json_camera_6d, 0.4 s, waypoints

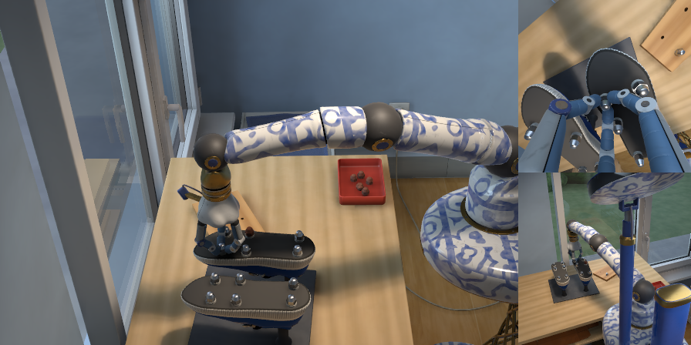R -78 161 1633, 5 80 60, 89 -31 34, 13, tips 0 -14 145, 16 4 146, -7 10 145. Base. Camera 1278, -6 -80 -60
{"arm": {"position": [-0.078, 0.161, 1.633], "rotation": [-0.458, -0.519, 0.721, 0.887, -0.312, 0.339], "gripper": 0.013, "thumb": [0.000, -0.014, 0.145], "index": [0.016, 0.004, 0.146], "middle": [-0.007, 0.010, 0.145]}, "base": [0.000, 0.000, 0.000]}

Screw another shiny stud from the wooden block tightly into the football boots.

{"arm": {"position": [-0.079, 0.154, 1.629], "rotation": [-0.455, -0.517, 0.725, 0.889, -0.313, 0.334], "gripper": 0.019, "thumb": [0.000, -0.019, 0.145], "index": [0.019, 0.006, 0.145], "middle": [-0.011, 0.012, 0.144]}, "base": [0.000, 0.000, 0.000]}
